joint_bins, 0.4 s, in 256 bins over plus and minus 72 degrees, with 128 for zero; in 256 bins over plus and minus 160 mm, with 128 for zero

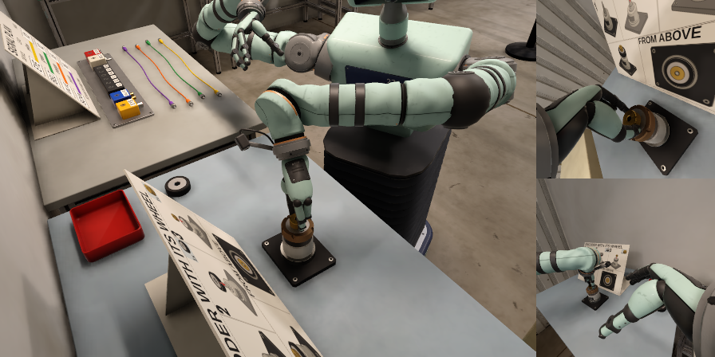R joints 41 92 36 141 -107 85 -103, 392 -187 270, 24 75 -62, 97 -22 10, 81, tips 13 -10 103, 18 89 104, 3 90 105. L joints 126 30 -88 70 126 -130 161, 629 35 103, 0 0 -100, -62 -79 0, 15, tips 14 -21 104, 13 -59 106, 5 -38 53. Torso joints 118. Base. Camera 1042 286 619, -61 -45 -65, -55 83 -6

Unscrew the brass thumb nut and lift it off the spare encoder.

128 127 128 128 128 128 127 255 128 128 128 128 128 128 128 128 128 103 147 162 159 84 160 48 63 127 132 128 128 124 128 128 128 128 128 128 128 128
